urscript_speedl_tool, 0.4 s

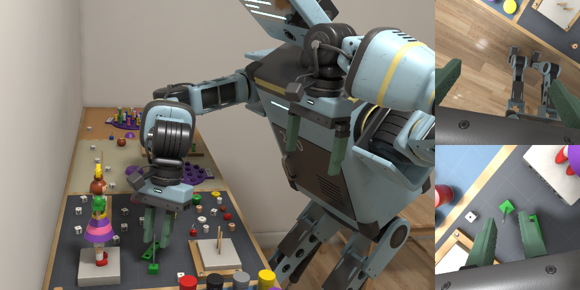R -85 501 771, -8 98 -19, -92 0 38, 28. L 201 295 766, 0 100 0, -50 0 87, 110. Base. Camera 576, 3 35 94, 100 -8 0

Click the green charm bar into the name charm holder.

speedl(in_tool([0.000, -0.001, 0.100, 0.01, 0.00, -0.02]), a=5) # right
rq_move(189) # right
speedl(in_tool([0.000, 0.000, 0.000, 0.00, 0.00, 0.00]), a=5) # left
rq_move(0) # left
set_base([0.000, 0.000, 0.000])
